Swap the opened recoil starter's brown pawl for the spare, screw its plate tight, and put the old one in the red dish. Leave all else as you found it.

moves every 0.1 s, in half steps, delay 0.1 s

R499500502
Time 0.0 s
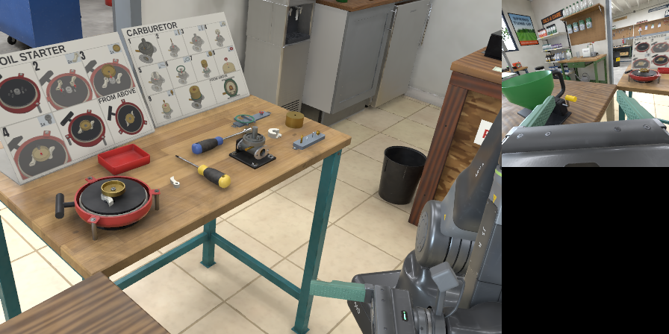C530 R529619363402507517518506598110e592528377

B501500497
B502500490
B504501480
B506502470
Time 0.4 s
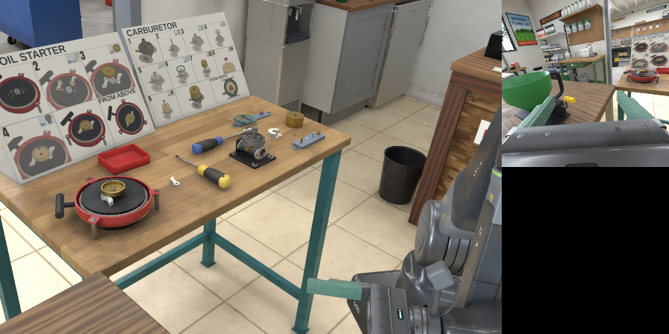C530 R528619365402507519520506598110e591528377

B507502461
B509502452
B511502444
B513502437
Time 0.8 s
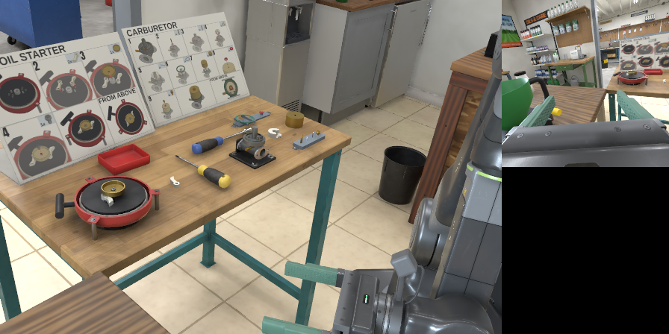C530 R518619374405507531532506595110e583528379

B513502431
B514502426
B515503422
B516503420
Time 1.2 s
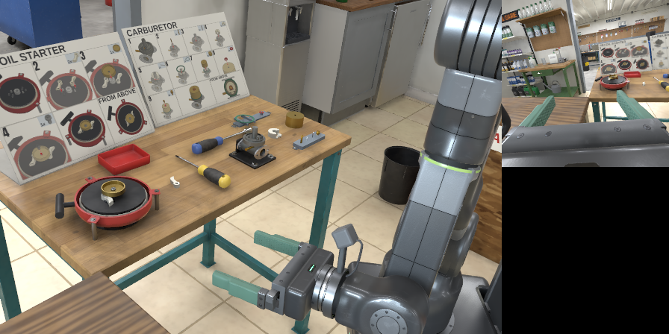C530 R504619394414507550551506586110e569528384

B516503419
B516502418
B516502419
B515502422
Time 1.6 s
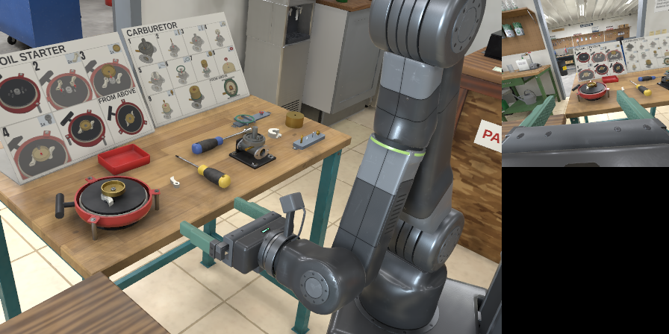C530 R493619419428507570570506571110e554528394

B514503426
B513503431
B513502438
B511502445
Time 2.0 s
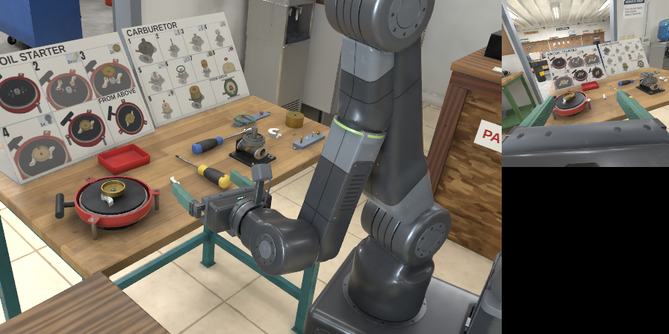C530 R489619444445507583584506555110e543528406

B509502452
R503498500 B507502461
B506501471
B504501480
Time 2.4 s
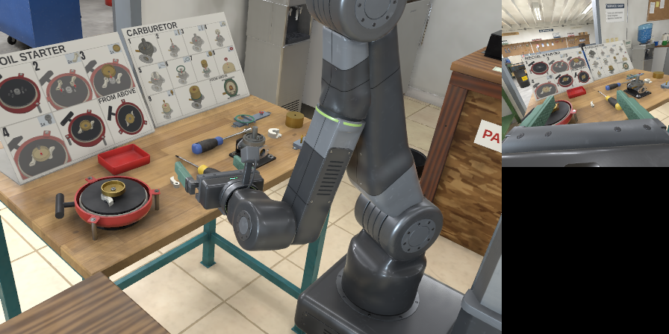C530 R490619459457507590590506543110e538528416

B502500490
hold
hold
hold
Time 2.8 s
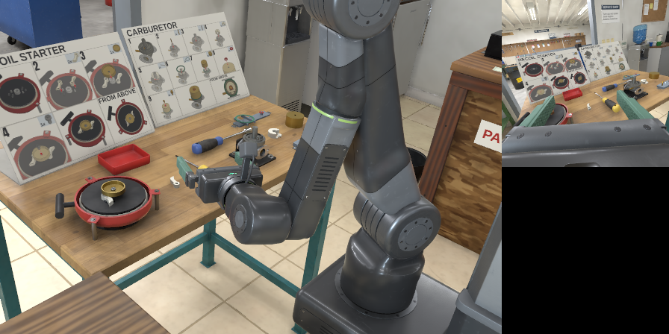C530 R490619462459507591591506541110e537528418

R502500501
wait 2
R502502501
R502512501e500512500
R502528501e502528501
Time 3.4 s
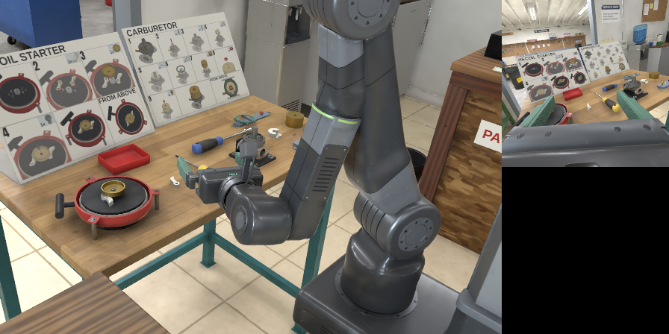C530 R490619462459507591591506541110e536528418

R502542501e498542499
R502550501e488548496
R502548501e490546497
R502542501e497542500
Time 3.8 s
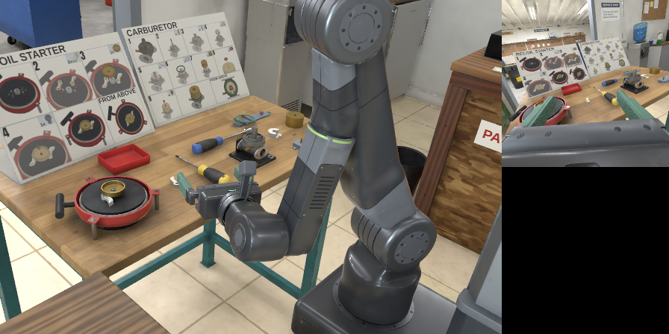C530 R490629462459507591591506541110e535536417

R502540501e502540501
R502532501e511536506
R500518503e518524507
R502504501
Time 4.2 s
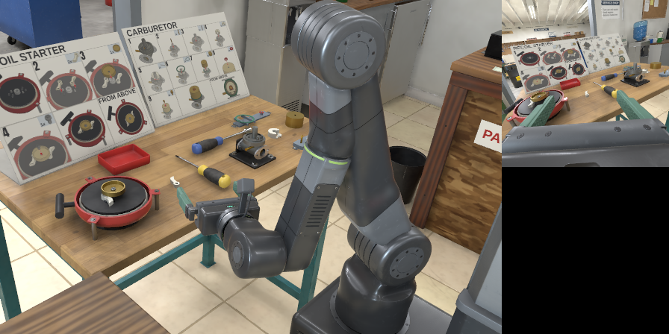C530 R490637462459507591591506541110e536546418

hold
hold
hold
R502488501
